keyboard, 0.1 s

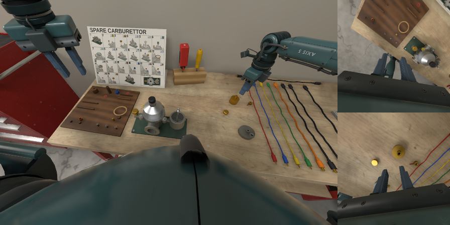R 352 400 431, 0 100 -2, 79 1 61, 29. L -266 210 305, -2 100 2, 96 1 26, 33. Base. Head 8 53. Camera 1317, 0 80 60, 100 0 0

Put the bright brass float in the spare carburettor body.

R> a1 f12 w9
